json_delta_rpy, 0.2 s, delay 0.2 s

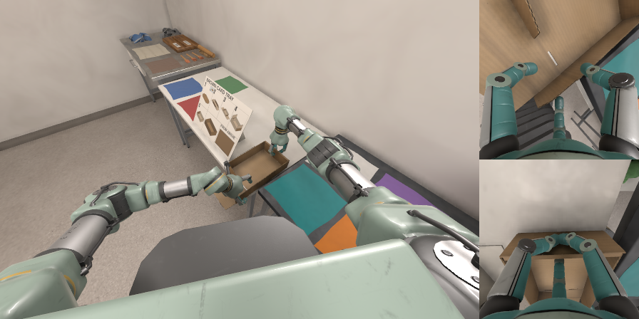R 618 -305 842, -3 -2 -100, -100 6 2, 2, tips 0 -6 145, 5 2 146, -14 8 146. L 422 -84 861, 24 -47 -85, 39 -76 53, 76, tips 0 46 147, 40 -23 147, -40 -23 147. Base. Head -10 52. Camera 100 -14 1500, 60 -11 -79, -17 -98 0

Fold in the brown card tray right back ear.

{"right": {"grip": 0.22}, "left": {"position": {"x": 7.8, "y": 6.2, "z": 0.4}}}
